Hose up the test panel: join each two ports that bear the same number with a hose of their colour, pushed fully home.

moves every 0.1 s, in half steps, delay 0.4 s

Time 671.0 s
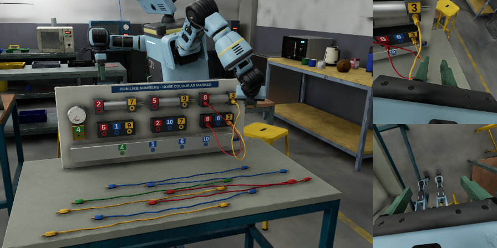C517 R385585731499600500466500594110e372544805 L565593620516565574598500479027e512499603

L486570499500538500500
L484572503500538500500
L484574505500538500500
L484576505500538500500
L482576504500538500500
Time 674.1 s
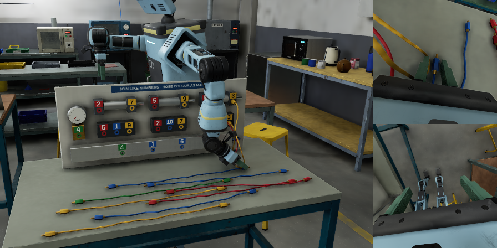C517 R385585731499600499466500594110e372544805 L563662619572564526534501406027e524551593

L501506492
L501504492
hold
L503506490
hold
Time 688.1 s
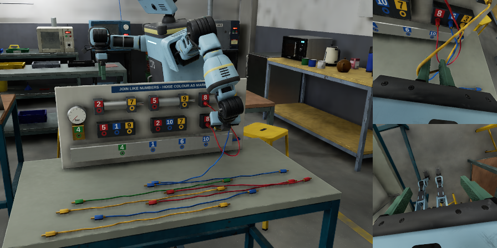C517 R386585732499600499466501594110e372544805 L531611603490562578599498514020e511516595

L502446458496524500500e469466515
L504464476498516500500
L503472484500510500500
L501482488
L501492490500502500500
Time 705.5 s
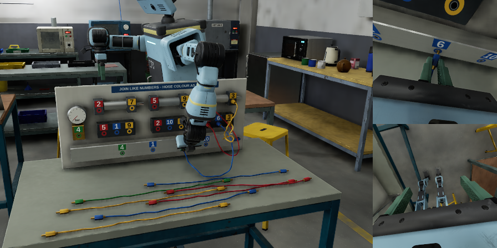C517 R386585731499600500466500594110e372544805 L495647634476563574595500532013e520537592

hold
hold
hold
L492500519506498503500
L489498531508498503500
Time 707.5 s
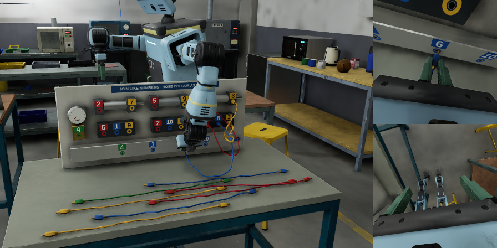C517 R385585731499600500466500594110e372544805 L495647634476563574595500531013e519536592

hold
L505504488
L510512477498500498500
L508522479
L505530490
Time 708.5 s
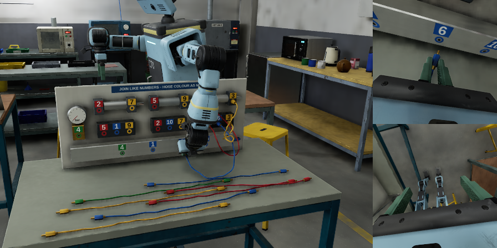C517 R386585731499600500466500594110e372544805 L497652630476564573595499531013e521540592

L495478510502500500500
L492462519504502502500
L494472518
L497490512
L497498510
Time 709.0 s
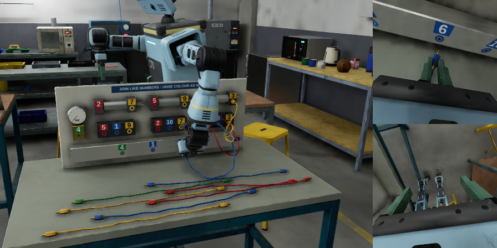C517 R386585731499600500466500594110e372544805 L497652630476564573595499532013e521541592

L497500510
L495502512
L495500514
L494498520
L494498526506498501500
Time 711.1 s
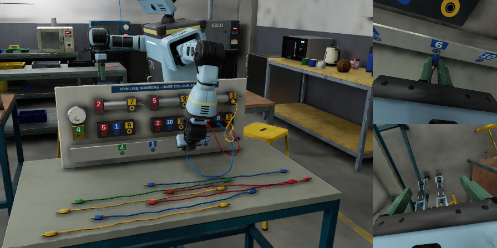C517 R386585731499600500466500594110e372544805 L495646634476563574595500531013e519536592

L505494510
L499496508
L496498506
hold
L495498508
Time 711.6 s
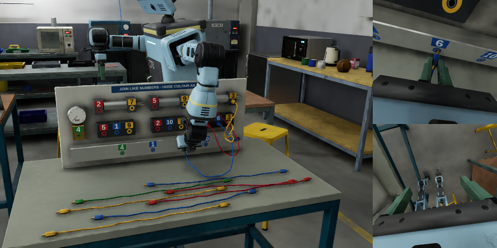C517 R386585731499600500466500594110e372544805 L495647634476563574595500531013e520537592

hold
hold
L498500502498492498500
L498500496494486497500
L501500492490484497500
L501502490490484497500
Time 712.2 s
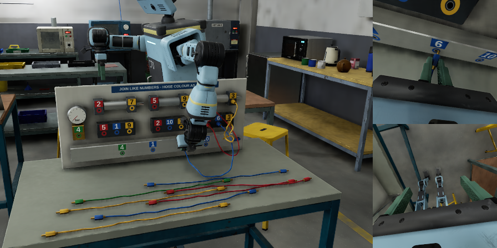C517 R386585731499600500466500594110e372544805 L495647634476563574595500531013e519536592

L500502496494490497500
L498500502
L497500508
L497500512
L497500512
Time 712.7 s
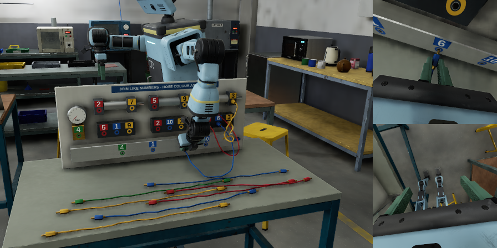C517 R385585731499600500466500594110e372544805 L495647633470568567591500542013e520533592

L495500512
L495498516
L492498521504498502500
hold
hold
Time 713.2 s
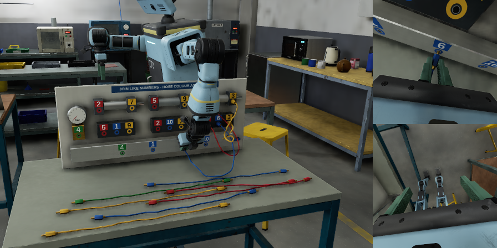C517 R386585731499600500466500594110e372544805 L495647635469569566590500543013e520533592

hold
L492498525508500503500
L489498535510500503500
L486496543512500503500
L486496549514498503500
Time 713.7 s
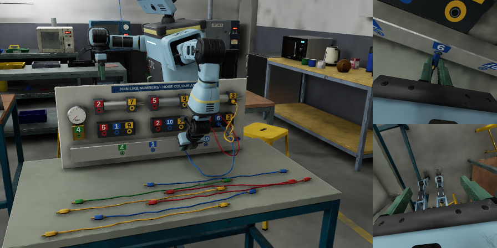C517 R386585730499600500466500594110e372544805 L495647636469569565590500543013e520533592

L486496551514498505500
L484494551514500505500
L484494551
hold
hold
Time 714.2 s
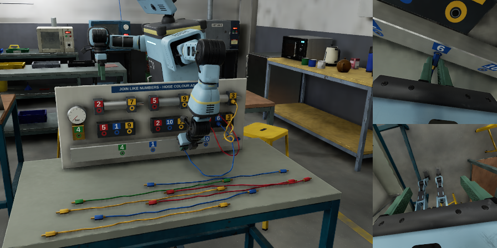C517 R386585730499600500466500594110e372544805 L494647636468568566590499544013e520534592

hold
L484496551518500506500
L483496555519500508500
L483494555516496505500
L485494555510494503500
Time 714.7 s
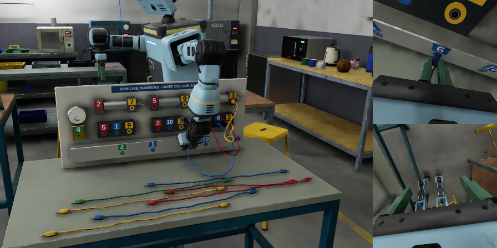C517 R386585730499600500466500594110e372544805 L494647637468567567590499544013e520534592

L483494555506498503500
L481494553506504503500
L481494553514508503500
L481496553520508506500
L483496553520502506500
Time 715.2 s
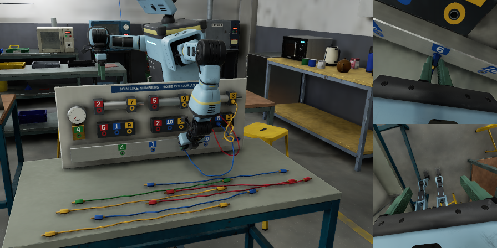C517 R386585730499600500466500594110e372544805 L494647637466568565589500546013e520534592

L484498551514498505500
L489498535508498503500
L492498519502498502500
L495500512500500502500
L496500506500500500500
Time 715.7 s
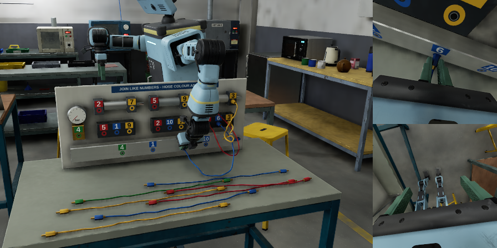C517 R386585730499600500466500594110e372544805 L494647637469568567590499543013e520533592

L496500506500500500500
hold
hold
hold
L496500506502498500513
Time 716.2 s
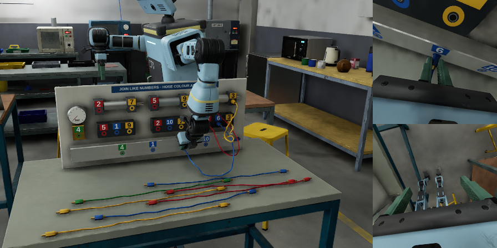C517 R386585731499600500466500594110e372544805 L494647637469569566590500543013e520533592

L495500508
hold
L500498498
L506486480
L509474463500498502500
L503472442502486502500
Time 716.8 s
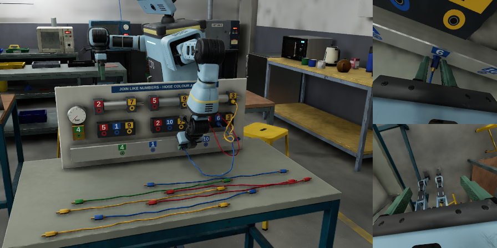C517 R385585731499600500466500594110e372544805 L494647638469568566590499543026e520533592

L492476427502474502500
L482486426500466502500
L475496436500464502500
L473500443502462502500
L471502445500462502500
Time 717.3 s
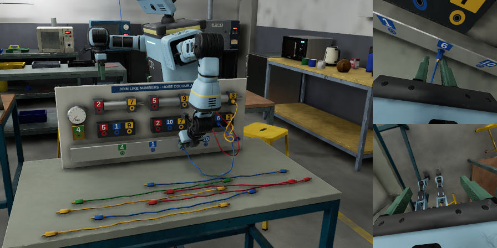C517 R385585731499600500466500594110e372544805 L494642628463568564587500550026e519528593

L471504445500462502500
L471506445500462502500
L472506447500462502500
L472504447500462502503
L473504445500462502500
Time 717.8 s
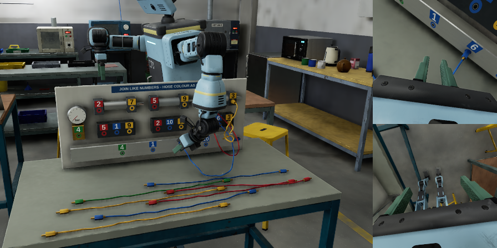C517 R386585731499600500466500594110e372544805 L487641611442566547564501577026e521527594

L471504445500462502500
L471504445502462500500
L473506445502462500500
L473504445500462502500
L474504448500462500500
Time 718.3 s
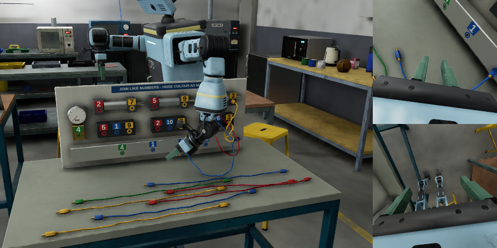C517 R386585731499600500466500594110e372544805 L479642596428565524533502595029e523530594

L476504454500468500500
L479502462500472500500
L485502469500478500500
L490502479500486500500
L495500490
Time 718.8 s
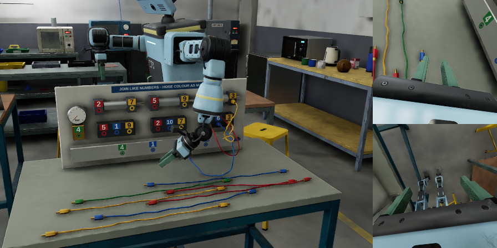C517 R386585731499600500466500594110e372544805 L472643581423564498497500600029e525532594

L498500498500498500500
hold
hold
L494516497498498500500
L486536495
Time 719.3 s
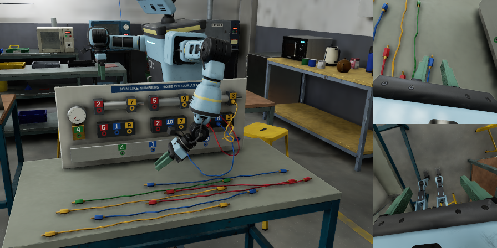C517 R386585731499600500466500594110e372544805 L469643575424564487483499599029e525533594

L478556494500498500500
L477568492
L484560495500498500500
L494542499
L500526500
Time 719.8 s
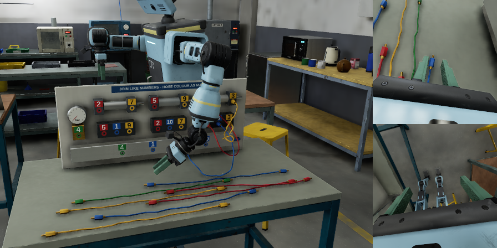C517 R386585731499600500466500594110e372544805 L467649574424564486482500598029e525538593

L500516500
hold
L500504500
hold
hold
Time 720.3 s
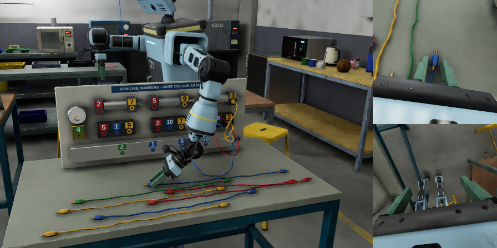C517 R386585731499600500466500594110e372544805 L464661573424564485481500598029e524552593

L500504500500500498471
hold
hold
hold
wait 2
L502482498
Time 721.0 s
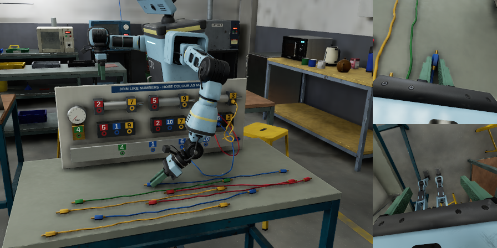C517 R386585731499600499466500594110e372544805 L464661574424564485481500598015e524552593

L506460501498502500500
L505452512500514500500
L506460527502528500500
L505474533500534500500
L503484532500536500500
L501488530502536500500
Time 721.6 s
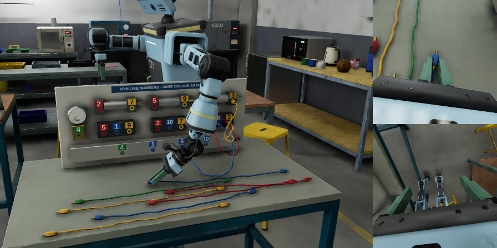C517 R385585731499600500466500594110e372544805 L464657573425564485481501598014e524548593

L503492530502536500500
L503494532500536500500
L501494532500536500500
L501494530500536500500
L503496530502536500500
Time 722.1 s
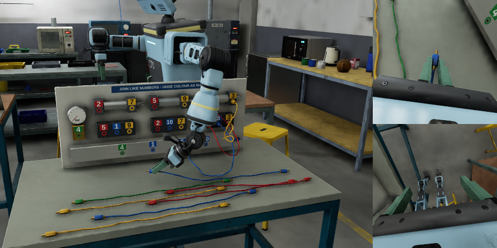C517 R386585731499600500466500594110e372544805 L465650582424564509512500599014e524541593

L503498530502536500500
L501498532500536500500
L501496532500536500500
L501496532500536500500
L501496532500536500500
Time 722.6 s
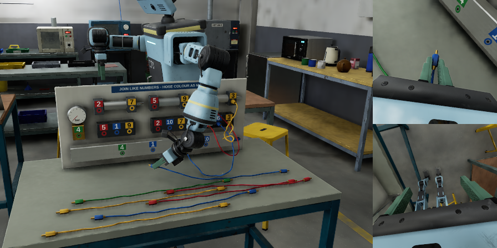C517 R386585731499600500466500594110e372544805 L466648590431564534545500589014e523542593

L501496532502536500500
L501496534502536500500
L501498536500536500500
L501498540500536500500
L498498542500534500500
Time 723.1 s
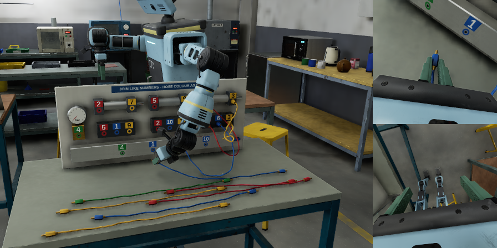C517 R386585731499600500466500594110e372544805 L466647599447564555572501569014e523544592

L494498546500528500500
L490500549500520500500
L488500545500510500500
L489502535
L492502519
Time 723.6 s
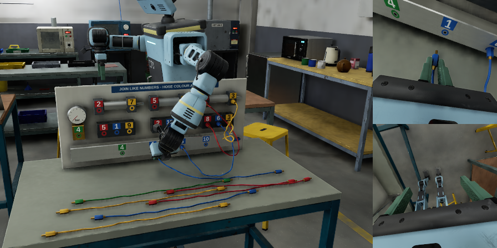C517 R386585731499600500466500594110e372544805 L467647610469564570591500541014e522548592

hold
hold
hold
L499498506
L499498512
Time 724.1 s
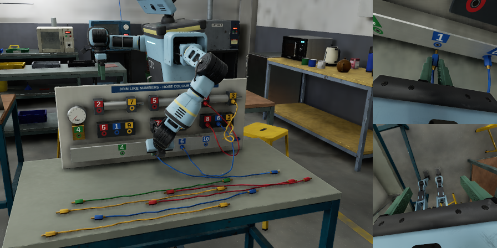C517 R386585731499600500466500594110e372544805 L464647620475564573595500532014e522550592

L497500514
L497500512
L495500512
L495500512
L495500514502502502500
L497500514
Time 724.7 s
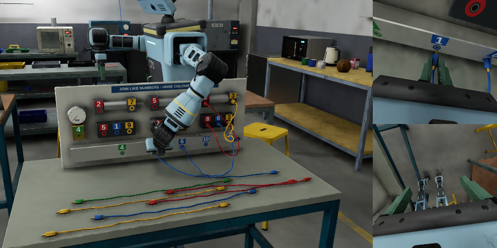C517 R386585731499600500466500594110e372544805 L464647622475564573595500532014e522550592

L497498512504500500500
hold
hold
L496498520506502501500
L493498532510502503500
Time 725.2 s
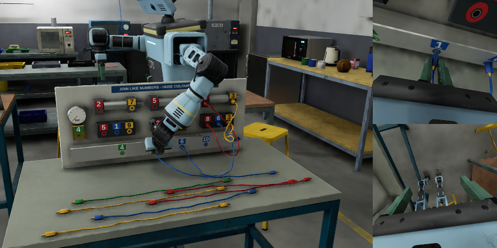C517 R386585731499600500466500594110e372544805 L463647625475564573595501531014e522550592

L493496538512502503500
L493496540512502501500
L490496541
L490494541510502503500
L492494542
